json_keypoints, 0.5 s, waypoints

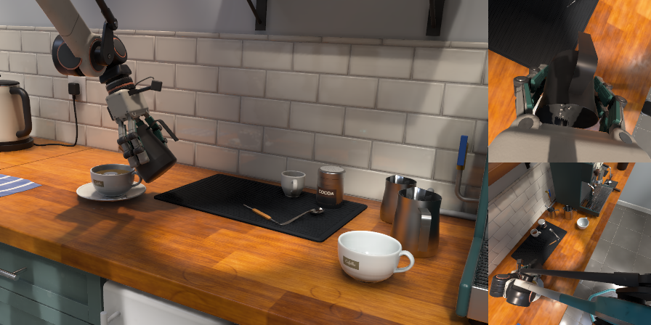R 500 578 115, 35 -25 -90, -57 -82 1, 87. Camera 391 -579 391, 27 93 -24, 96 -27 4
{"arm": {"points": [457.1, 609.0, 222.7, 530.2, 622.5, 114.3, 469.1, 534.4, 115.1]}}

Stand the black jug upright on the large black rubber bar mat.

{"arm": {"points": [596.1, 564.5, 226.3, 608.5, 614.4, 107.3, 553.1, 533.8, 107.9]}}
